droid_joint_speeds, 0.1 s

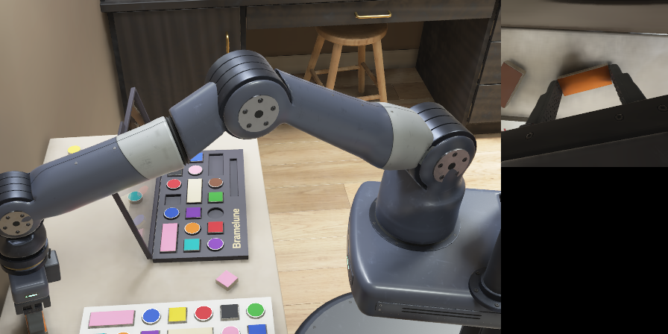R joints -27 67 35 0 71 -5, 660 308 17, 10 6 -99, 52 -85 0, 66. Torso joints 409. Base. Camera 252 829 781, 10 -76 -64, -99 -13 -1

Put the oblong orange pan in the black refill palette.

[0.00, -0.10, 0.02, 0.00, 0.08, 0.00, 0.45, 0.000, 0.000, 0.000, 0.00]
